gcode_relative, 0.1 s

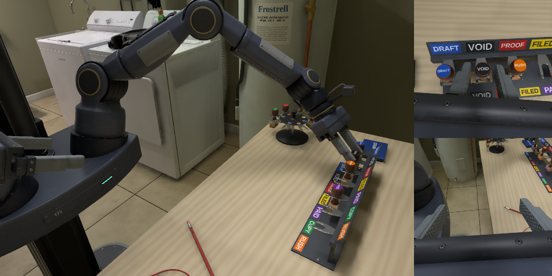R 294 -78 267, 12 88 -45, 99 -11 5, 110. L 703 438 90, 70 -15 -70, -21 -98 0, 36. Camera 745 -271 512, -50 71 -49, 83 55 -6

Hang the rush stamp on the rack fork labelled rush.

T2 G91 G1 X-8.3 Y1.2 Z8.0
